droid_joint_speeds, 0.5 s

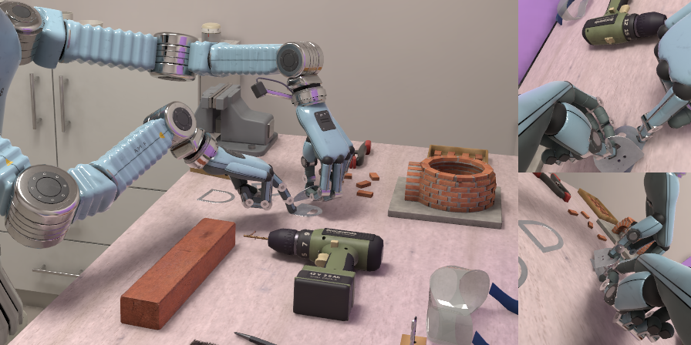R joints 65 23 -54 98 26 -67 44, 585 139 793, 1 1 -100, 83 56 1, 0, tips 34 119 85, 32 168 127, 6 63 69, -10 58 62, -21 57 57. L joints 73 52 -44 65 79 -75 -17, 677 217 821, -31 26 -92, -71 58 40, 0, tips 16 -77 126, 24 -88 124, 6 -88 123, -10 -63 72, -21 -61 63. Torso joints 274. Camera 933 -1275 1373, -22 92 -32, 97 24 2

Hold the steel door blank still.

[0.00, 0.00, 0.00, 0.00, 0.00, 0.00, 0.00, 1.00, 0.000, 0.000, 0.000, 0.000, -0.003, 0.000, 0.000, 0.000, 0.000, 0.000, 0.000, 0.000, 0.000, 0.000, 0.000, -0.03, -0.01, 0.00, 0.00, -0.01, 0.03, -0.01, 1.00, 0.000, 0.000, 0.000, 0.000, 0.000, 0.000, 0.000, 0.000, 0.000, 0.000, 0.000, 0.000, 0.000, 0.000, 0.000, 0.000]
